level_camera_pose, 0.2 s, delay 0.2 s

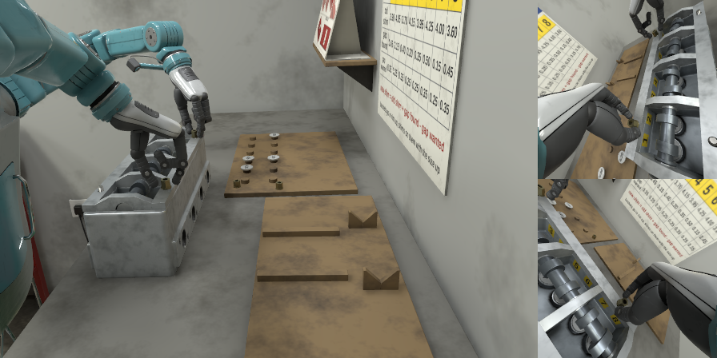R -184 280 711, 0 100 0, 97 0 25, 10, tips 15 29 124, 15 65 125, 6 43 74. L -177 280 997, 0 100 1, -70 -1 72, 11, tips 15 -28 124, 16 -65 126, 6 -44 74. Base. Camera 430, -2 38 93, 100 4 0
R454570428500600500597500525010t500500500i500500500m500500500 L456570499500600501430499572011t500500500i500500500m500500500 B500500500

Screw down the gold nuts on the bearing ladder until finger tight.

R454570428500600500552500586010t500501500 L456570499500600500400500502010i500501500
